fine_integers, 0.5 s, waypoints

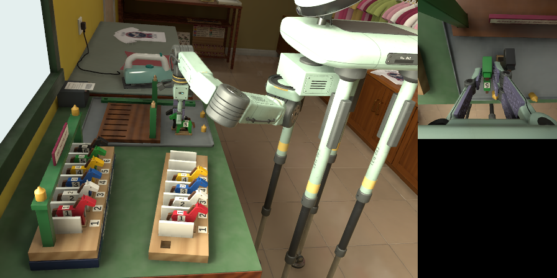R 568 -140 916, 0 -1 -100, -8 -100 1, 23. Base. Camera 756 1028 1524, -23 -83 -50, -97 20 10
56835,-14042,91568,31339,-1273,-33,2252,0,0,0

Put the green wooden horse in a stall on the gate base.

56845,-14047,91545,31340,-1272,-31,660,-8,-1,0
